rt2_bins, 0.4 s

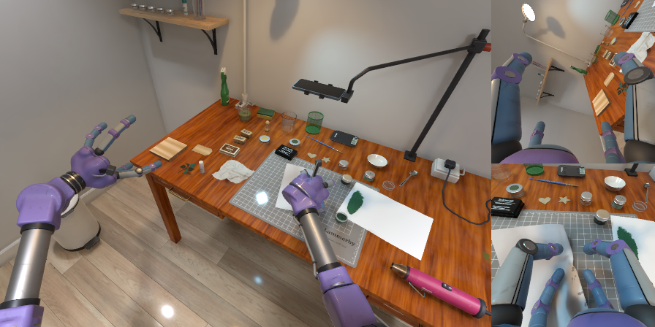R 684 -418 42, 53 -55 -64, -84 -21 -51, 64, tips 0 -40 179, 40 0 179, 0 44 180, -40 0 179. L 780 225 296, 80 -60 -7, -58 -73 -37, 195, tips 0 110 179, 110 0 179, 0 -110 179, -110 0 179. Camera 101 -16 785, 72 -15 -68, -20 -98 0

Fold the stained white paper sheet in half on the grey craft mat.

0 127 127 129 128 128 128 172 128 128 128 128 128 128 129 125 127 128 128 128 128 128 128 128 128 128 0 128 128 128 128 128 128 128 128 128 128 128 128
